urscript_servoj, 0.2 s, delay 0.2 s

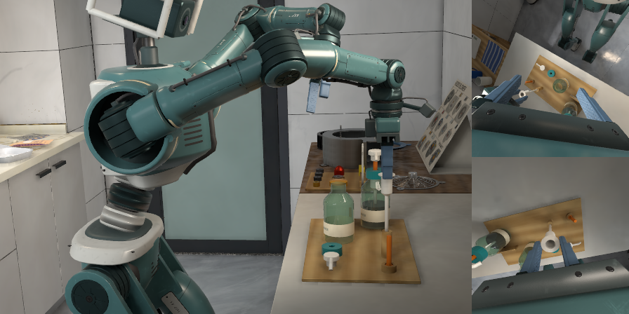R joints 115 -1 -122 61 -52 77 -130, 536 11 205, 1 0 -100, 1 -100 0, 35. L joints 142 46 -124 105 -31 74 -120, 384 134 344, -13 -47 -88, -30 86 -41, 110. Torso joints 373. Base. Camera 463 -1397 557, -17 96 -22, 98 17 -5
servoj([2.0060, -0.0198, -2.1326, 1.0700, -0.9075, 1.3392, -2.2664]) # right
rq_move(173) # right
servoj([2.4830, 0.8099, -2.1662, 1.8348, -0.5379, 1.2951, -2.0975]) # left
rq_move(0) # left
set_torso([0.373])
set_base([0.000, 0.000, 0.0000])

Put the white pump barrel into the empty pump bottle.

servoj([2.0604, -0.0238, -2.0980, 1.0273, -0.8778, 1.4235, -2.2860]) # right
rq_move(179) # right
servoj([2.4276, 1.0287, -2.1580, 1.9812, -0.6609, 1.1226, -1.8468]) # left
